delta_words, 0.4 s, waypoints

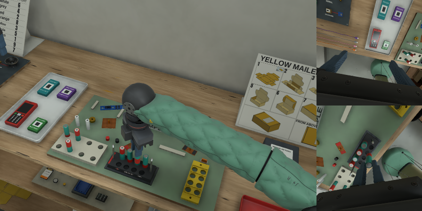R -14 737 573, -1 100 0, 46 0 -89, 16. L -515 577 841, 0 100 0, 95 0 -33, 110. Camera 1689, 5 69 72, 100 -7 0

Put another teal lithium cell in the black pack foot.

R right 15 down 45 near 5 tipaway 0 close 16 L down 1 away 1 tipaway 0
